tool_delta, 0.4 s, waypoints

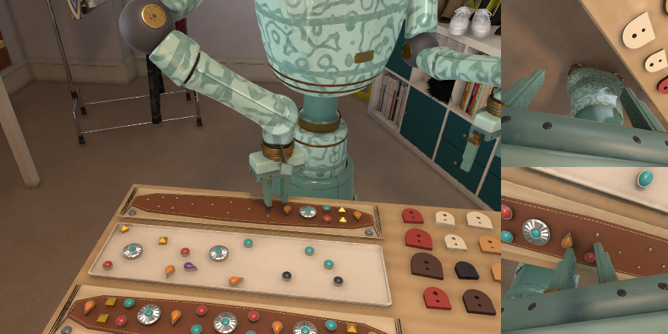R 53 578 710, 0 100 -1, -93 0 -36, 28. L 544 527 791, 0 100 0, -88 0 -48, 110. Base. Camera 628, 0 57 82, 100 1 0

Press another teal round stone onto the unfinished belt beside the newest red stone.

R594482498500500469499 L500500500
